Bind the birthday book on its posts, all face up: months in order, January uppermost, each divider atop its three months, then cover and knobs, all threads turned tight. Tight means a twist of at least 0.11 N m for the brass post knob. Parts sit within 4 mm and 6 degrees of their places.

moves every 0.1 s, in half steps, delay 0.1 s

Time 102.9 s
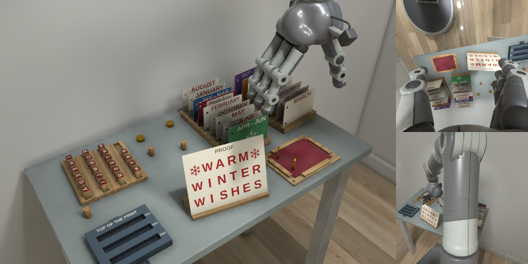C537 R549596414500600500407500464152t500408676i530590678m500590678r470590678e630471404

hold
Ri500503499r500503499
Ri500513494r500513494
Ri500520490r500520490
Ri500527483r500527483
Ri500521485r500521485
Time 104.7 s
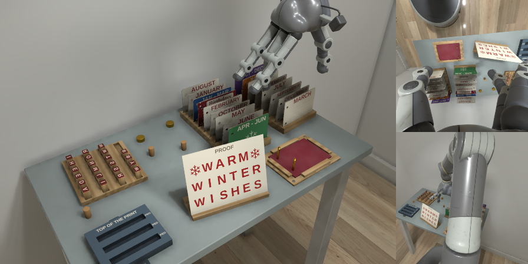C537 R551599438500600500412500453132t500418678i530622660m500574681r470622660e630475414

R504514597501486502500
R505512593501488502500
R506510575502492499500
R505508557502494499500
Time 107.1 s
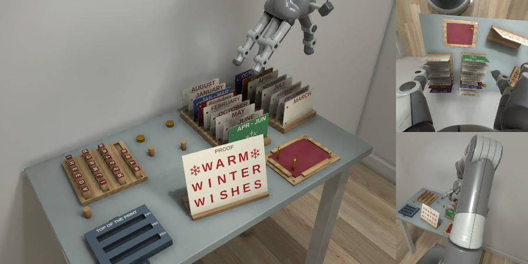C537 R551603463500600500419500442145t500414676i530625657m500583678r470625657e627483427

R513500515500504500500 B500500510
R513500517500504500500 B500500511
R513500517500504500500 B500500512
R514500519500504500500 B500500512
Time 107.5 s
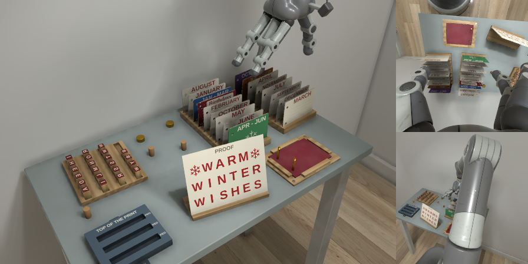C537 R550603463500600500419500441145t500414676i530625657m500583678r470625657e627483426

R517500520500504500500 B500500512
R517500522500506500500 B500500513
R517500522500506500500 B500500514
R517500522500504500500 B500500515
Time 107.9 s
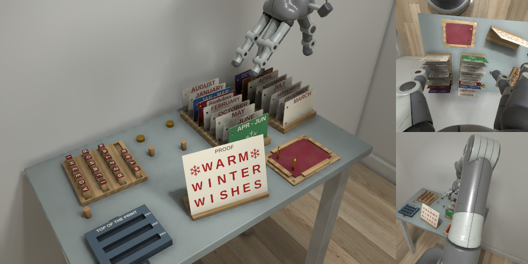C537 R550603462500600500419500441145t500414676i530625657m500583678r470625657e626483426

R520500523500504500500 B500500516
R520500525500506500500 B500500516
R521500527500508500500 B500500516
R521500529502506499500 B500500516
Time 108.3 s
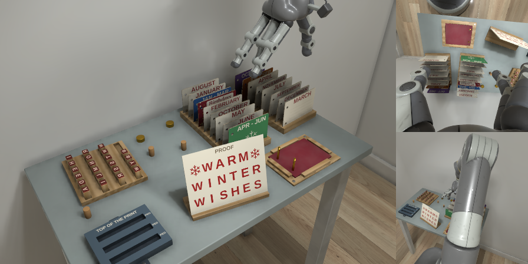C537 R550603462500600500420500441145t500414676i530625657m500583678r470625657e625482425

R521498529502506499500 B500500517
R523498529500506500500 B500500518
R523500529500506500500 B500500518
R524500530500508500500 B500500519
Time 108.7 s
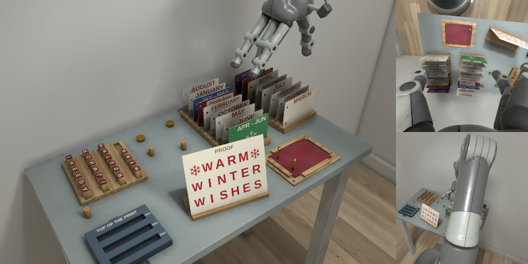C537 R549603461500600500420500440145t500414676i530625657m500583678r470625657e625482424

R524500532500508500500 B500500519
R524500532500508500500 B500500520
R525500534500508500500 B500500520
R527498536500508500500 B500500521
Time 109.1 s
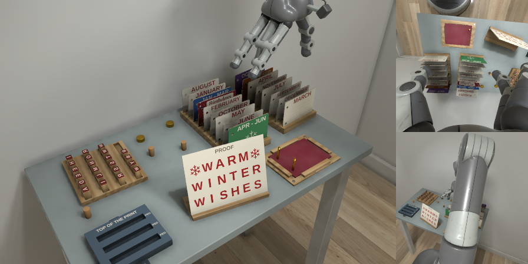C537 R549603461500600500420500440145t500414676i530625657m500583678r470625657e624482423

R527498536500508500500 B500500521
R527500536500508500500 B500500521
R527500536500508500500 B500500521
R528500538500508500500 B500500522
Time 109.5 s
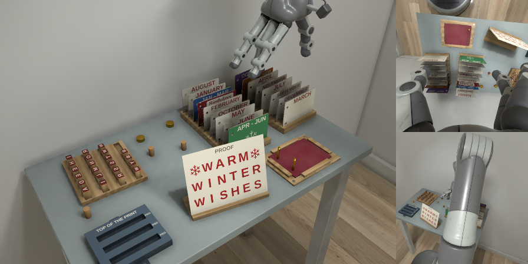C537 R549603460500600500420500440145t500414676i530625657m500583678r470625657e623481422

R530500537500508500500 B500500523
R530500537500508500500 B500500523
R531500539500508500500 B500500523
R531500541500510500500 B500500523
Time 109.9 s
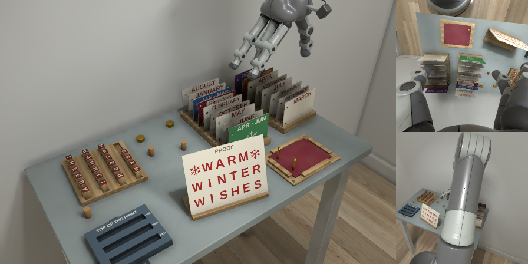C537 R548603460500600500420499439145t500414676i530625657m500583678r470625657e622481420

R531500541500510500500 B500500523
R531500541502510499500 B500500523
R532500543502510499500 B500500524
R531500541500508500500 B500500525
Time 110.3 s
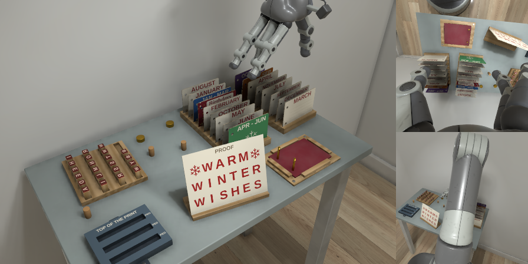C537 R548603460500600500420500440145t500414676i530625657m500583678r470625657e621481419

R531500541500508500500 B500500525
R532500543499510498500 B500500524
R532500545499510498500 B500500524
R532500545500510500500 B500500525
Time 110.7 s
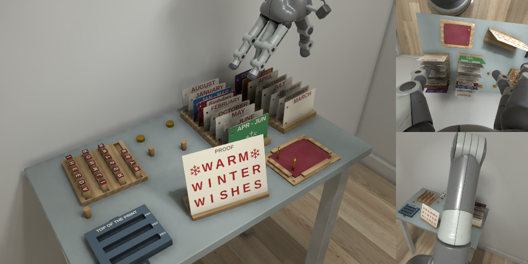C537 R548603460500600500420500439145t500414676i530625657m500583678r470625657e620481418

R534500542500510500500 B500500525
R534500542500510500500 B500500525
R534500544500510500500 B500500525
R532500545500510500500 B500500525
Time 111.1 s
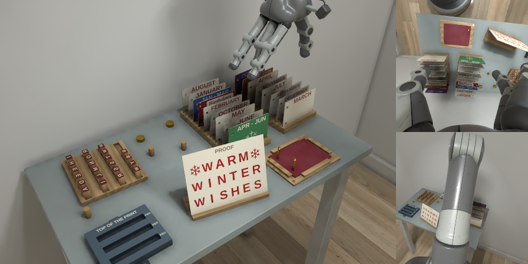C537 R548603460500600500420500439145t500414676i530625657m500583678r470625657e619481416

R534500544500510500500 B500500525
R534500544500510500500 B500500525
R532500545502510499500 B500500525
R532500545502510499500 B500500526
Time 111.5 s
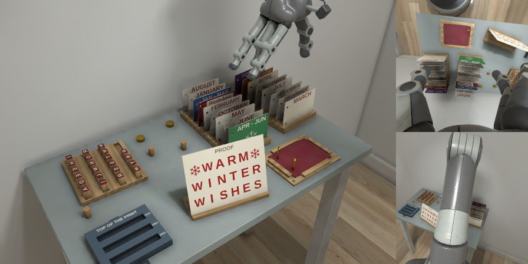C537 R548603460500600500420500439145t500414676i530625657m500583678r470625657e619481415

R534500542500510500500 B500500526
R534500544500510500500 B500500525
R535500546500510500500 B500500525
R535500546500510500500 B500500525
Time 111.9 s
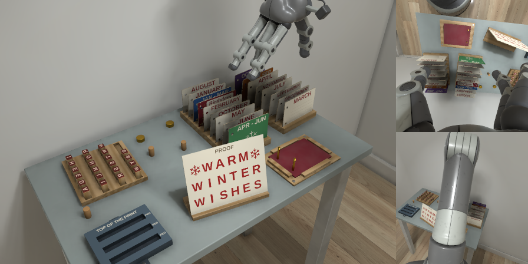C537 R548603459500600500421500439145t500414676i530625657m500583678r470625657e618481413

R532500545500510500500 B500500525
R532498545500510500500 B500500524
R534500542500510500500 B500500524
R534500544500510500500 B500500525
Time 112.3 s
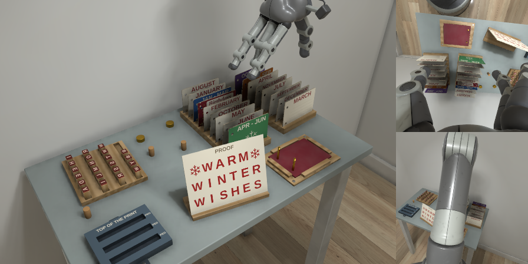C537 R548603460500600500420500439145t500414676i530625657m500583678r470625657e617481412

R532500543500510500500 B500500525
R532500543502510499500 B500500524
R532500543502510499500 B500500523
R532498543500510500500 B500500523
